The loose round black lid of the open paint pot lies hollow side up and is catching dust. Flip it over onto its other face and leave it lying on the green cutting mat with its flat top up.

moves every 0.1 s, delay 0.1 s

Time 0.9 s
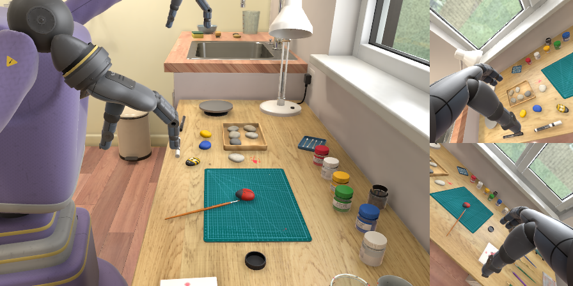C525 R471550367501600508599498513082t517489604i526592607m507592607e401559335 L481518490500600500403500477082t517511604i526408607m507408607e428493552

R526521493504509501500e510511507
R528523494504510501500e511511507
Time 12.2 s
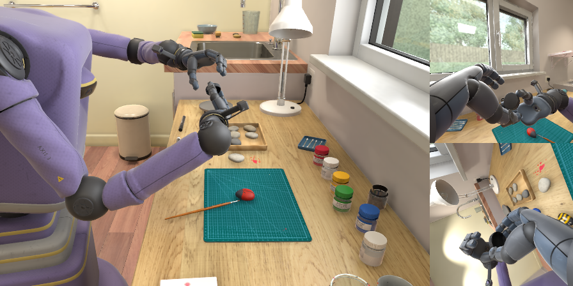C525 R499557459475443578532571563031t517515605i526562606m507562606e433597399 L495550470528556422417555510063t517499605i526420607m507420607e428552570

hold
L501501496t500494500i500505500m500505500
L504504491
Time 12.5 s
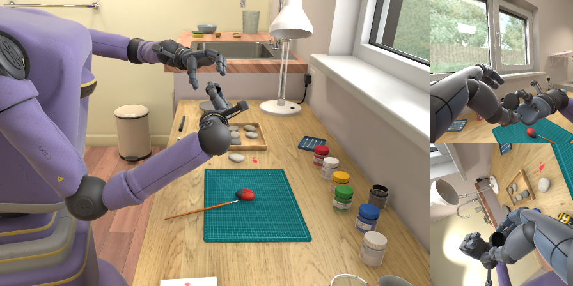C525 R499557459475443578532571563031t517515605i526562606m507562606e433597399 L495550470528556422417555510063t517499605i526420607m507420607e428552570

L505506488t500494500
L505507488t500495500i500505500m500505500
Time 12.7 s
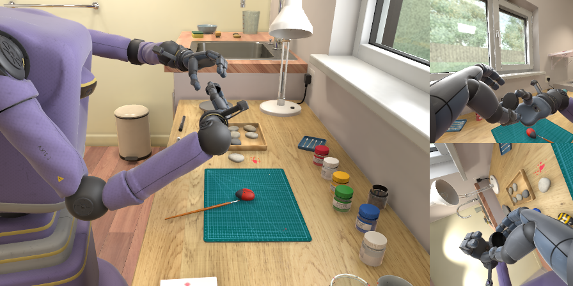C525 R499557459475443578532571563031t517515605i526562606m507562606e433597399 L497551467528556422417555510054t517494605i526424607m507424607e429553567

L502505491t500495500i500505500m500505500
L501503494t500495500i500505500m500505500
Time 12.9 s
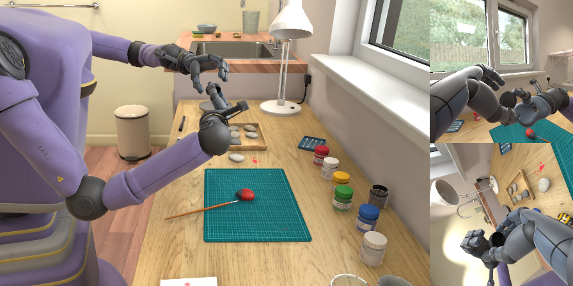C525 R499557459475443578532571563031t517515605i526562606m507562606e433597399 L498553465527556422417555510051t517493605i526425607m507425607e430554565

Lt500496500i500505500m500505500
Lt500496500i500505500m500505500
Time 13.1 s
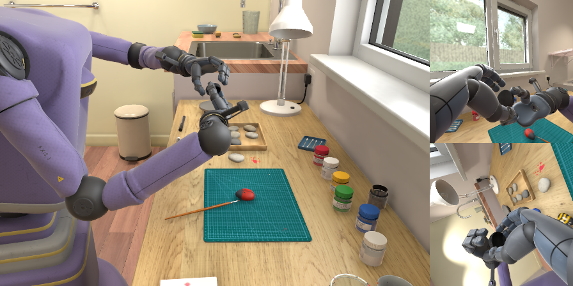C525 R499557459475443578532571563031t517515605i526562606m507562606e433597399 L498554464528556422417555510045t517490605i526429607m507429607e430555564

Lt500496500i500505500m500505500
Li500506500m500506500
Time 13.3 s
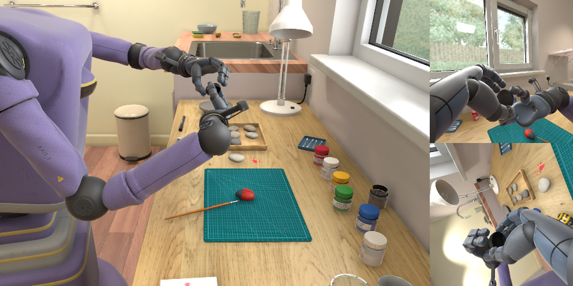C525 R499557459475443578532571563031t517515605i526562606m507562606e433597399 L498554463528556422417555510040t517487605i526432607m507432607e430555564

Lt500502500i500506500m500506500
Lt500502500i500506500m500506500
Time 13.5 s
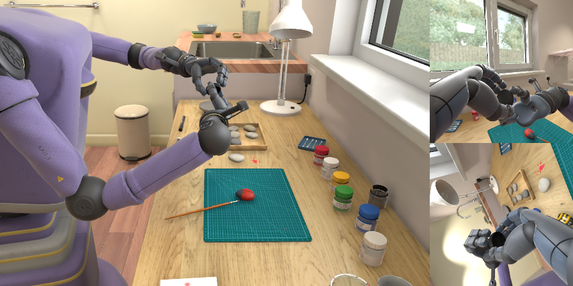C525 R499557459475443578532571563031t517515605i526562606m507562606e433597399 L498554464528556422417555510035t517486606i526435607m507435607e430555564

L499499500i500506500m500500499
Li500506499
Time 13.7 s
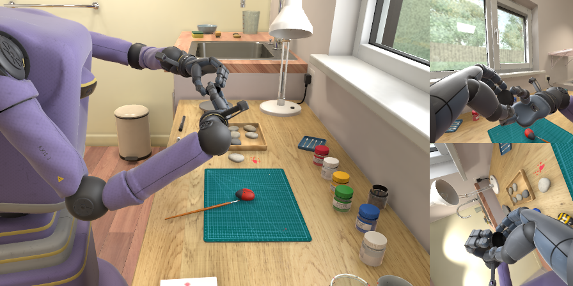C525 R499558459475443578532571563031t516515605i526562606m507562606e433597399 L498554464528556422417555510034t517488606i526438607m507438607e430555564

Li500506499
Lm500498500
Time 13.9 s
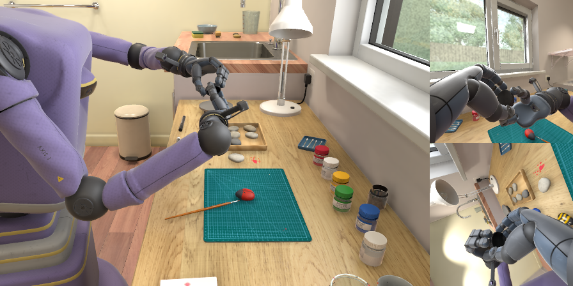C525 R499558459475443578532571563031t516515605i526562606m507562606e433597399 L498554464528556422417555510034t517489606i526439607m507439607e430555564

Li500505500
hold
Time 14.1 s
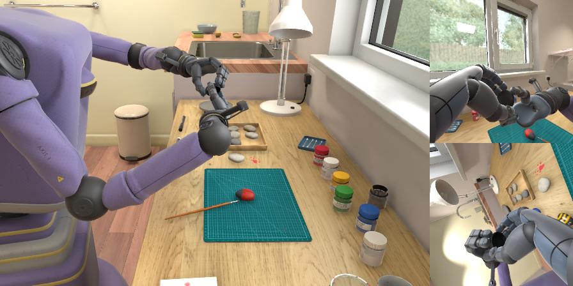C525 R499558459475443578532571563031t516515605i526562606m507562606e433597399 L498554464528556422417555510034t517489606i526439607m507439607e430555564

hold
Lt500498500i500501499m500501499
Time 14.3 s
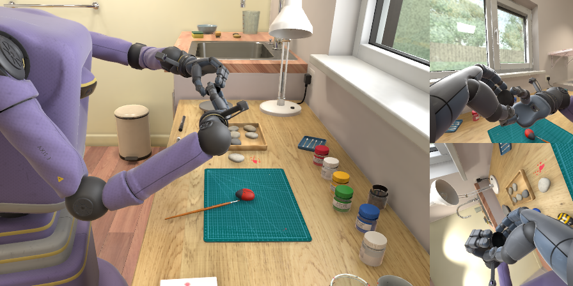C525 R499558459475443578532571563031t516515605i526562606m507562606e433597399 L498554463528556422417555510034t517489606i526439607m507439607e430555564

Lt500494500i500504499m500503499
Lt500490499i500507498m500504499
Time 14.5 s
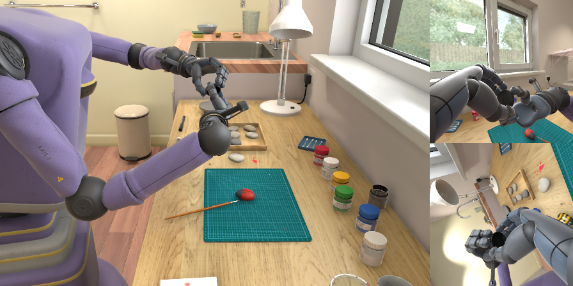C525 R499558459475443578532571563031t516515605i526562606m507562606e433597399 L498554463528556422417555510033t517487606i526439607m507439607e430555564

Lt500489499i500508498m500505499
hold
Lt500492499i500507498
Lt500495500i500504499m500503500
Lt500498500i500501500m500501500
Lt500501500i500499500m500499500
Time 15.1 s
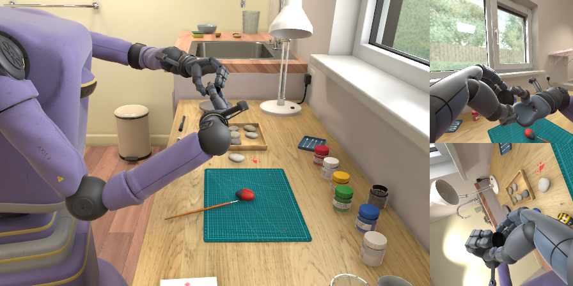C525 R499558459475443578532571563031t516515605i526562606m507562606e433597399 L498554463528556422417555510032t517487606i526439607m507439607e430555564

Lt500503500i500497500m500497500
Rt501510498m500497499 Lt500505500i500495500m500495500
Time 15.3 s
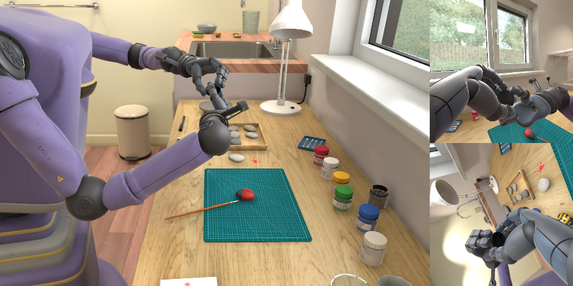C525 R499558458475443578532571563031t516515605i526562606m507562606e433597399 L498554464528556422417555510033t517487606i526438607m507438607e430555564

hold
Lt500500499i500496500m500496500
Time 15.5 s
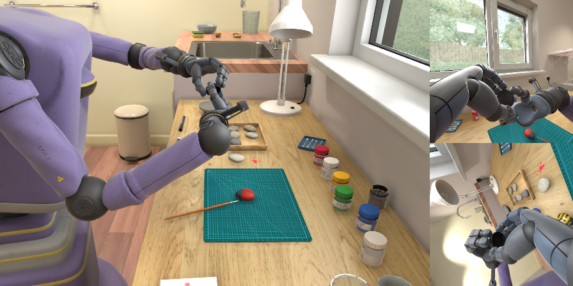C525 R499557458475443578532571563031t516515605i526562606m507562606e433597399 L498554463528556422417555510038t517490606i526436607m507436607e430555564

Lt500498500i500497500m500497500
hold
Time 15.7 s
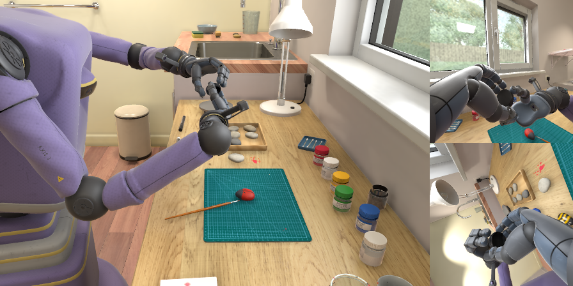C525 R499557459475443578532571563031t517515605i526562606m507562606e433597399 L498554463528556422417555510042t517491605i526433607m507433607e430555564

hold
L499499500t500499500
L500500499
L500501499
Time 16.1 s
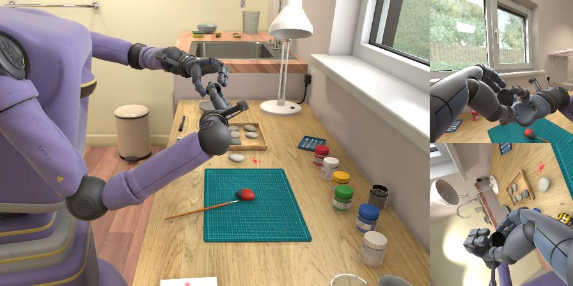C525 R499557459475443578532571563031t517515605i526562606m507562606e433597399 L498554463528556422417555510042t517489606i526431607m507431607e430556563

hold
hold
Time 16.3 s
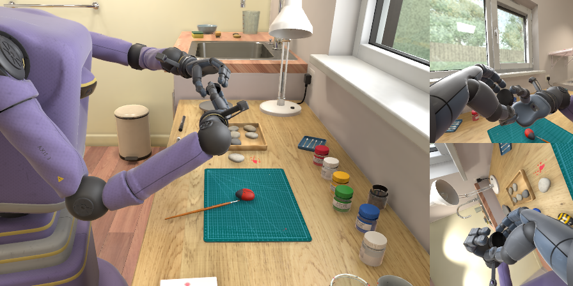C525 R499557459475443578532571563031t517515605i526562606m507562606e433597399 L499554463528556422417555510042t517489606i526431607m507431607e430556563

hold
Lt500495500i500506500m500506500
hold
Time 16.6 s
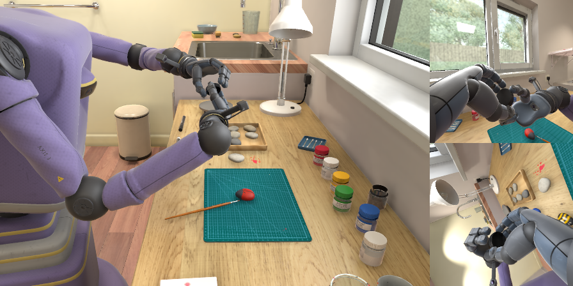C525 R499557459475443578532571563031t517515605i526562606m507562606e433597399 L499554463528556422417555510041t517489606i526432607m507432607e430556563

Lt500495500i500506500m500506500
Lt500501500i500506500m500506500
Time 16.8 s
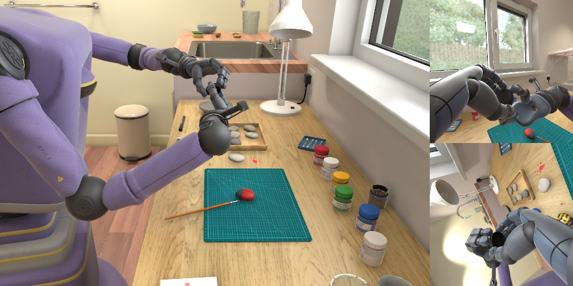C525 R499557459475442578532571563031t517515605i526562606m507562606e433597399 L499554463528556422417555510034t517486606i526436607m507436607e430556563

Lt500500499i500502499m500501499
Lt500495499i500503499m500502499
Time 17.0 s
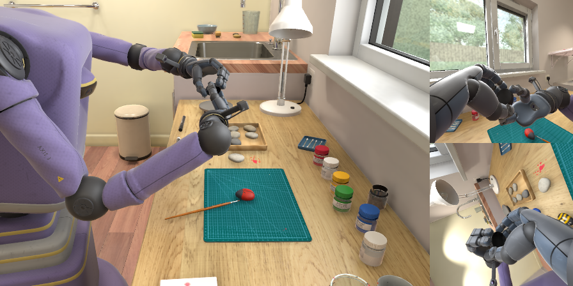C525 R499558459475443578532571563031t517515605i526562606m507562606e433597399 L499554463528556422417555510033t517487606i526438607m507438607e430556563

L499499500t500490499i500504498m500502499
Lt500488499i500506498m500503499
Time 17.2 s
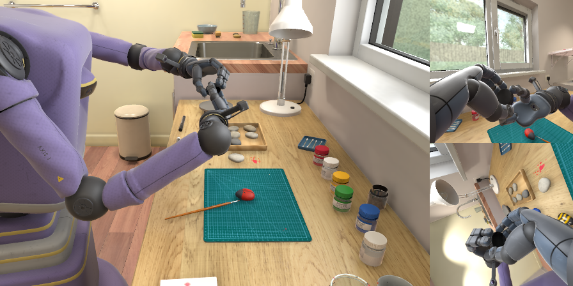C525 R499557459475443578532571563031t517515605i526562606m507562606e433597399 L499554463528556422417555510032t517486605i526438607m507438607e430556563

hold
L499498500i500508498m500504499
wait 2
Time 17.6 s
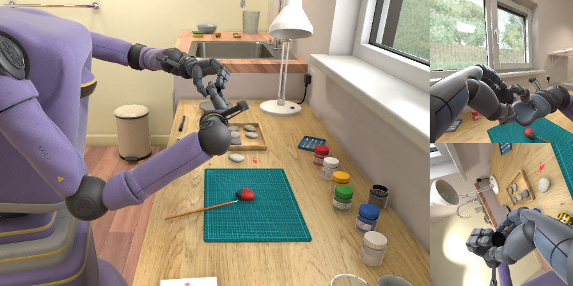C525 R499557459475443578532571563031t517515605i526562606m507562606e433597399 L499554463528556422417555510031t517485606i526438606m507438606e430556563

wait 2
Rt500505500i500497500m500498500 L499499500
R499500500t500501500i500501500m500501500 L499500500
R499501500t500498500i500502500m500502500
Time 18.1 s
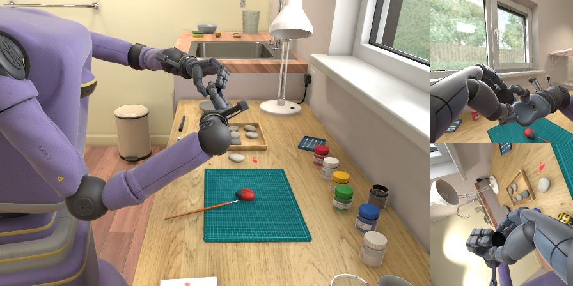C525 R499557459475443578532571563032t517515605i526562607m507562607e433597399 L499554463528556422417555510031t517485606i526439606m507439606e430556563

R499501500t500496500i500504500m500504500 L499501500
R500503497t500490500i500511500m500512500
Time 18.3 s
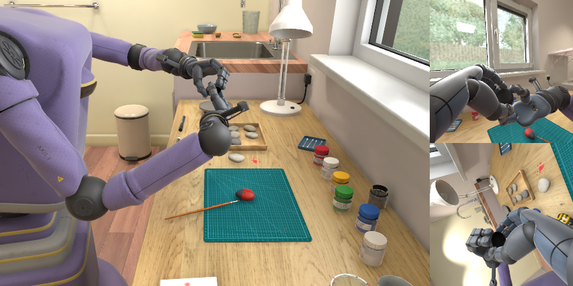C525 R499558458475443578532571563034t518514605i526563607m507563607e433597399 L499555463528556422417555510031t517485606i526439606m507439606e430556563

R501505491t499485500i500516500m500516500
R504508483t499490500 L499501499502500500500
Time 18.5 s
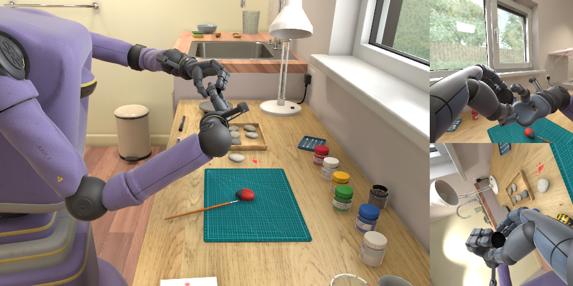C525 R500559458474443578532571563041t517510605i526567607m507567607e433597399 L499555463528556422417555510031t517485606i526439606m507439606e430556563

R506510475 L500505497505501501500
R507506467t500499500i500502500m500502500 L502511493509501502500e509479496
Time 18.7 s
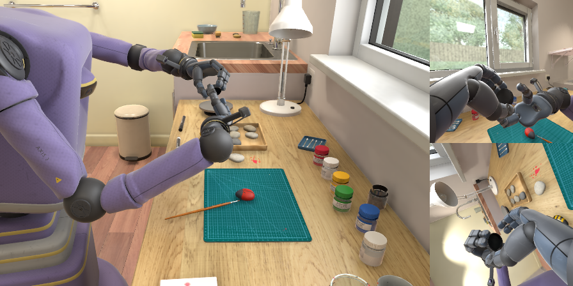C525 R501561453475443578532571563062t517501606i526579607m507579607e432597395 L499556463527557423417555511031t517485606i526439606m507439606e431555563

R506500463 L503516491512502503500
R506496461 L503520489514502504500
